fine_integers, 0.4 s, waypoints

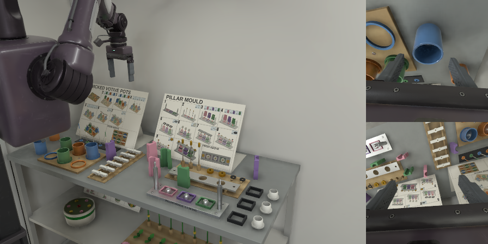R 471 85 421, 0 0 -100, 0 100 0, 110. L 293 558 83, 36 -2 -93, 6 100 0, 79. Base. Camera -325 -970 729, 69 63 -37, 67 -75 -3
47104,8466,42134,10,-31405,33,11000,29323,55823,8296,893,27730,-134,7940,0,0,0

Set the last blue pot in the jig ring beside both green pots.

47163,8517,42097,10,-31403,54,11000,29372,55836,4242,839,27732,-127,7940,10,-9,0
